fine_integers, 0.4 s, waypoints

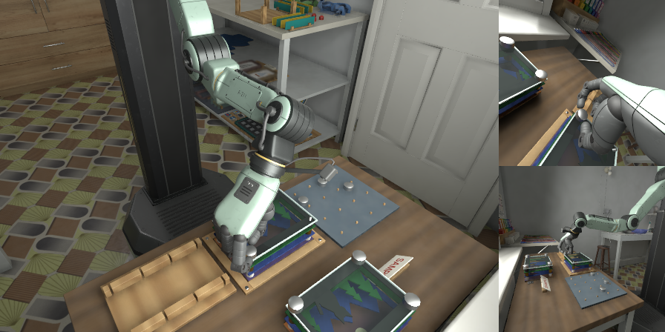R 734 -165 790, 0 0 -100, 23 -97 0, 10, tips 10 36 128, 36 76 130, 8 53 84, -13 51 74. Base. Camera 1057 -388 1304, -65 45 -61, 57 82 1
73359,-16454,79016,-31189,-3673,-47,981,1018,3567,12805,3623,7576,13025,798,5341,8422,-1347,5081,7423,0,0,0

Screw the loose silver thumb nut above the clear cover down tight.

73360,-16463,79022,-31191,-3665,-49,0,1316,4615,12717,3285,6523,12811,801,5341,8346,-1343,5079,7348,-3,0,-1
